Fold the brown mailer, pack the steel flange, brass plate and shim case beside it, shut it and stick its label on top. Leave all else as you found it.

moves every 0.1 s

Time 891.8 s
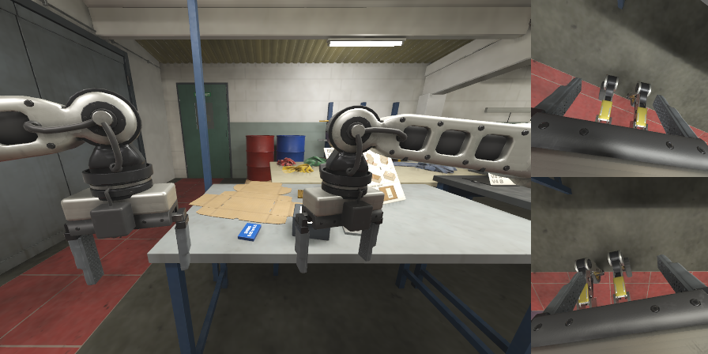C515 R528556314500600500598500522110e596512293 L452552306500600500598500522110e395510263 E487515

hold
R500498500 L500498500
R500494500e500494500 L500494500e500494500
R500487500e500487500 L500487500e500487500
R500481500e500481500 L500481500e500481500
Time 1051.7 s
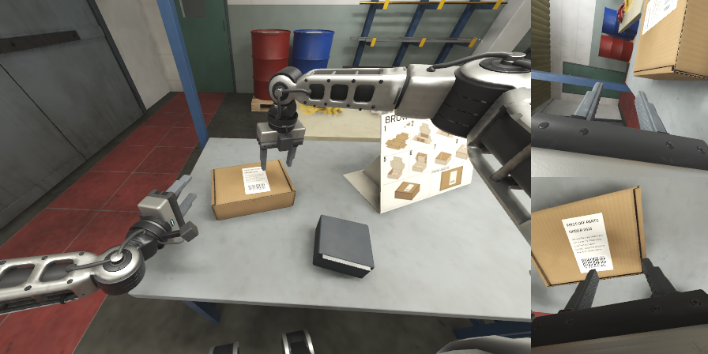C544 R508583349494600504596505526067e572523312 L449585330518514597497599487050e377551252 E492544

R543488507502500503513e538495487
R543491507502500503500
R541493507502500503500
R526496504501500502500 L500500500
hold
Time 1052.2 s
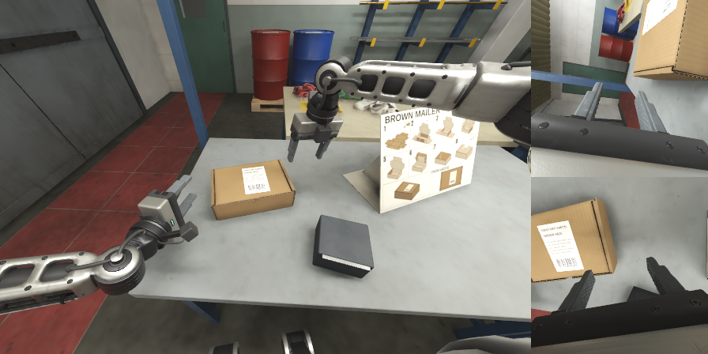C544 R527579352489599507596509527080e589522304 L449584330518514597497599487050e377551252 E492544

hold
hold
hold
hold
hold
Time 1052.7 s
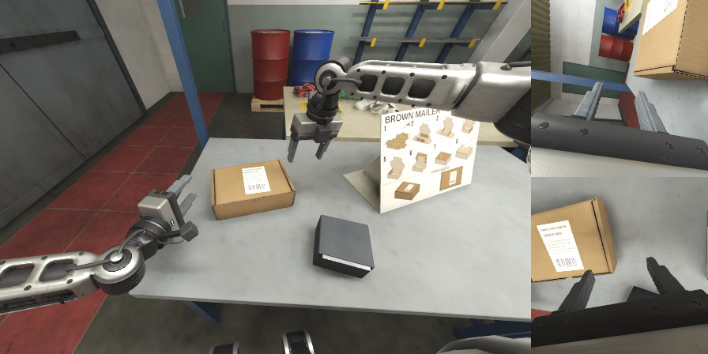C544 R526580352490599506596508527080e589522304 L449584330518514597497599487050e377551252 E492544

hold
hold
hold
hold
hold
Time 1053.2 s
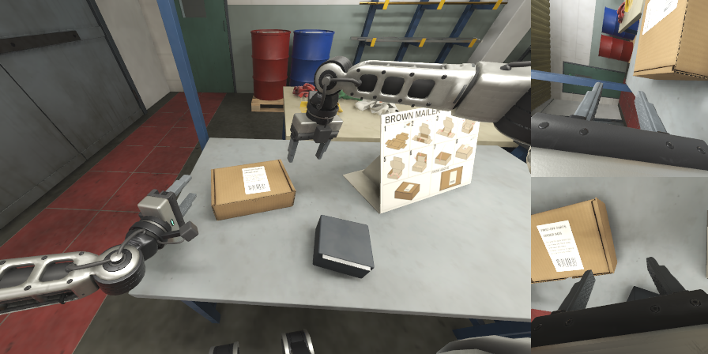C544 R526580352490599506596508527080e589522304 L449584330518514597497599487050e377551252 E492544

done
